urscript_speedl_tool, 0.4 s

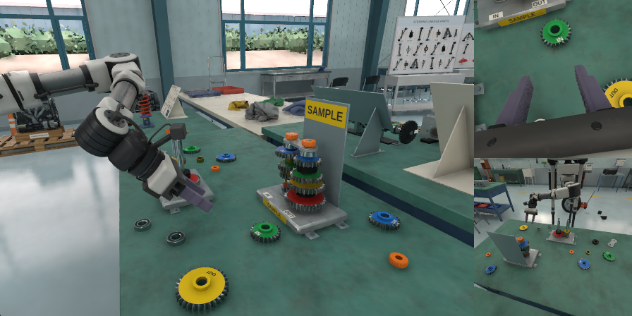R -81 264 483, 66 71 25, 36 -1 -93, 52. Base. Camera 389, -1 35 94, 100 3 0

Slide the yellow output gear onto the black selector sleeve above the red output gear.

speedl(in_tool([-0.121, 0.205, 0.014, 0.04, -0.01, -0.04]), a=5)
rq_move(133)
set_base([0.000, 0.000, 0.000])
